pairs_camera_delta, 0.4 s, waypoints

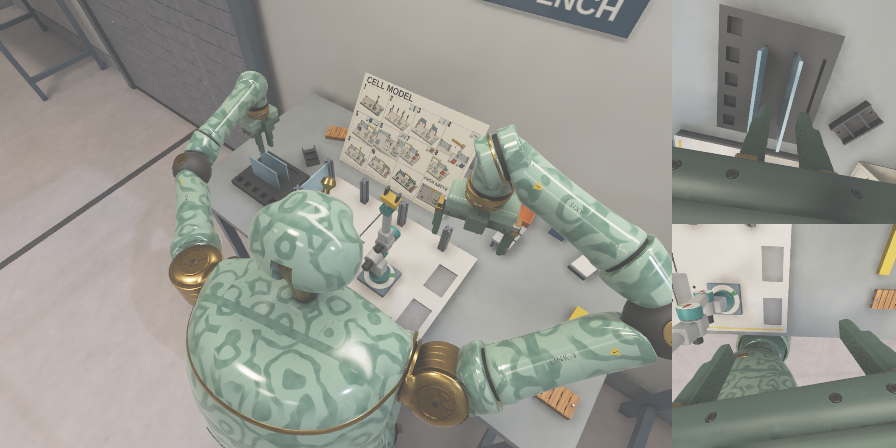R 249 25 686, 6 57 82, 90 32 -29, 110. L -224 -251 1162, 3 61 79, 65 -61 45, 26. Base. Camera 909, -7 -57 -82

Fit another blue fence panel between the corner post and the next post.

R: position x=+0 y=+0 z=+0 | L: position x=+13 y=+40 z=+61 rotation rx=+5.4 ry=+3.0 rz=-3.0 | base forward=+0 left=+0 turn_left=+0.0
